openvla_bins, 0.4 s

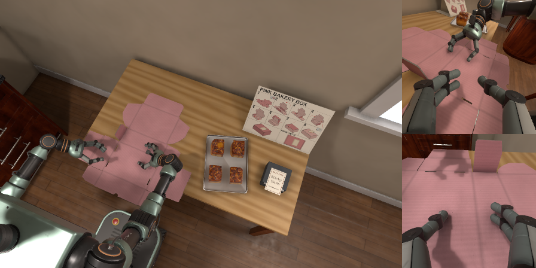R -294 107 1449, -71 -12 69, 40 -88 26, 78, tips 0 -48 145, 12 48 147, -12 47 147. L -479 97 1349, 85 27 46, 0 86 -50, 32, tips 0 25 145, 12 -24 147, -12 -24 146. Base. Camera 2208, 1 -37 -93

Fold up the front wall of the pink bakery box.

128 128 128 128 128 128 174 128 128 128 128 128 128 128 128 128 118 179 122 218 159 150 66 128 128 128 128 128 128 128 128 128 128 128 128
